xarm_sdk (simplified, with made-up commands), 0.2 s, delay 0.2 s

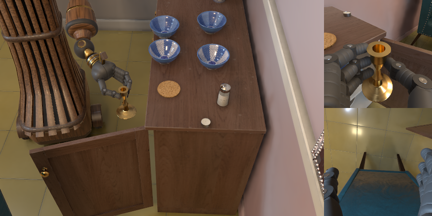R 578 -236 446, 0 0 -100, 0 100 0, 126, tips 0 -75 145, 23 74 147, 0 74 147, -23 74 147. L 446 358 336, 83 50 -25, 50 -86 -4, 17, tips 0 18 144, 23 -23 147, 0 -17 146, -23 -13 146. Camera 1303 355 1236, -64 11 -76, 18 98 -1
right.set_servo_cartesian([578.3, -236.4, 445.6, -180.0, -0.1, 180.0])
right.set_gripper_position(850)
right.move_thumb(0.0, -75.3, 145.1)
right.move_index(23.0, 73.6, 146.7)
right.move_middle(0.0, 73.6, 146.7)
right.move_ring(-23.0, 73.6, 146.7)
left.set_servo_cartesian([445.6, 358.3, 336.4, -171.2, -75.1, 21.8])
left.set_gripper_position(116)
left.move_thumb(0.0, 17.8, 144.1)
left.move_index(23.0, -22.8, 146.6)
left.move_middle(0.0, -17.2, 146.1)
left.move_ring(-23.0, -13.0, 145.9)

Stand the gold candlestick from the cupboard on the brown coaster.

right.set_servo_cartesian([578.3, -236.5, 445.8, -180.0, 0.0, 180.0])
left.set_servo_cartesian([432.5, 381.9, 419.7, -169.6, -75.0, 31.8])
left.set_gripper_position(17)
left.move_thumb(0.0, 2.9, 138.1)
left.move_index(23.0, -12.6, 143.6)
left.move_middle(0.0, -10.7, 144.1)
left.move_ring(-23.0, -5.7, 143.2)
